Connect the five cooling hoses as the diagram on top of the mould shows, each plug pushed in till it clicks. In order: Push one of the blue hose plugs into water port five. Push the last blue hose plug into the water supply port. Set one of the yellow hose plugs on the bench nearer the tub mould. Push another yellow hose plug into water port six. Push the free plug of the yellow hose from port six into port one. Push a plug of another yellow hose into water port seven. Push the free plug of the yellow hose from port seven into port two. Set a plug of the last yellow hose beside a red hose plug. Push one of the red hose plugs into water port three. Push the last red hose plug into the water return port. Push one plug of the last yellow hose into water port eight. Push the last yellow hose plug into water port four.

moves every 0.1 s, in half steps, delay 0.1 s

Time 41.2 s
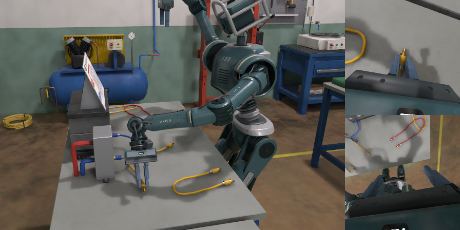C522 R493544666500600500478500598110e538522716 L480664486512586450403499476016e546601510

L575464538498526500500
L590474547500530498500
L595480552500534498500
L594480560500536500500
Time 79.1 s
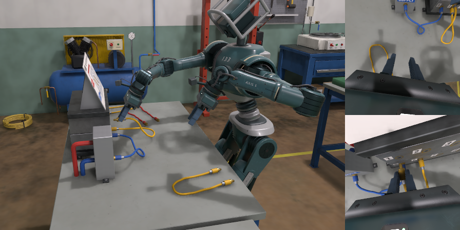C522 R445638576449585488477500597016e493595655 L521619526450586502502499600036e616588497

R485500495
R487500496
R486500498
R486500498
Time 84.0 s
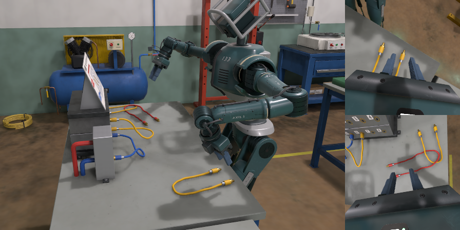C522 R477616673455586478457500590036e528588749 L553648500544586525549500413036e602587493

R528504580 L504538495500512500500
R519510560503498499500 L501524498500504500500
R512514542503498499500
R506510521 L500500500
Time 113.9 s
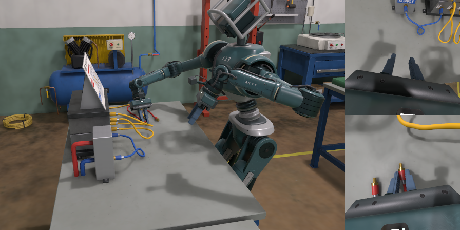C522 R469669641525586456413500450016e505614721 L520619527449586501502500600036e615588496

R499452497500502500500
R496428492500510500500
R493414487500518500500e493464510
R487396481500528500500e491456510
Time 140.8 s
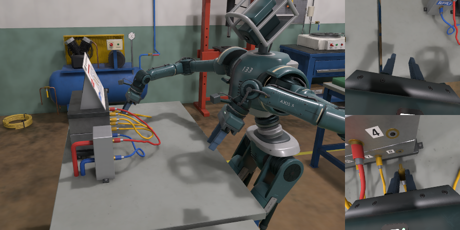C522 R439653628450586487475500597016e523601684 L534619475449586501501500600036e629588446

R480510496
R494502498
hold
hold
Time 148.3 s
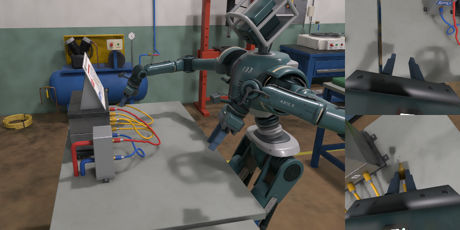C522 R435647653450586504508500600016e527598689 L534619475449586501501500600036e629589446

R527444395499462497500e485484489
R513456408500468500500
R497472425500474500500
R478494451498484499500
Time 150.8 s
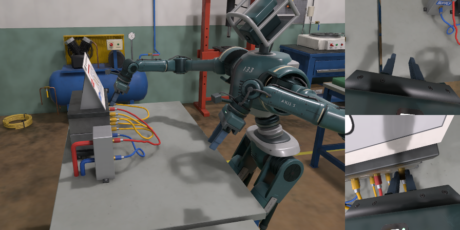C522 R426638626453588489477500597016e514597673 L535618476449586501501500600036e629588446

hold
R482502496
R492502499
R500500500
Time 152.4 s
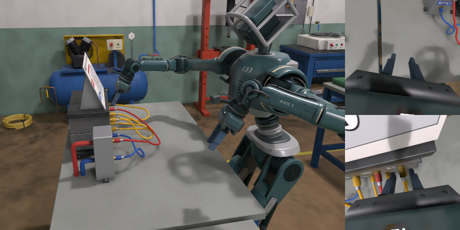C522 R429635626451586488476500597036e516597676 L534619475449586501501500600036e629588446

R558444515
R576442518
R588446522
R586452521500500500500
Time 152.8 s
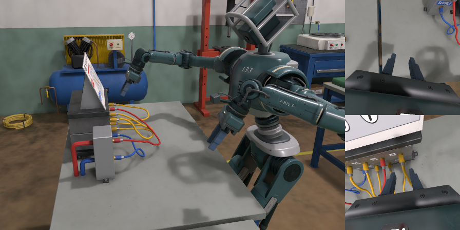C522 R443623630451586488476500597036e522592685 L534619475449586501501499600036e629589446

R572464517
R551488510
R531508508
R516512503
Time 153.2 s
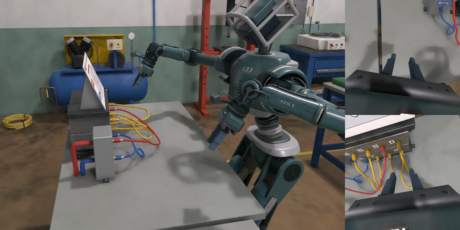C522 R457618633451586488476500597036e532589694 L534619475449586501501499600036e629589446

hold
hold
hold
hold
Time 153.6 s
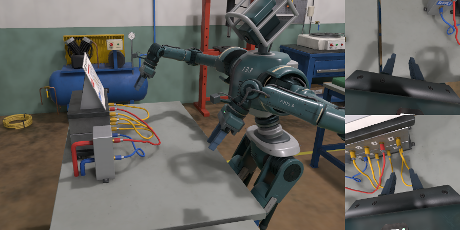C522 R458619633451586488476500597036e533589695 L534619475449586501501500600036e629589446

hold
hold
hold
hold
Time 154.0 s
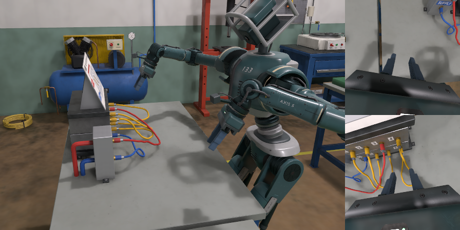C522 R458619633451586488476500597036e533589695 L534619475449586501501500600036e629589446

hold
hold
hold
hold
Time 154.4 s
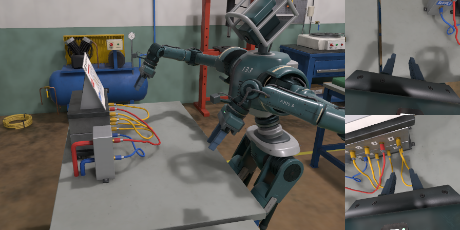C522 R458619633451586488476500597036e533589695 L534619475449586501501500600036e629589446

done
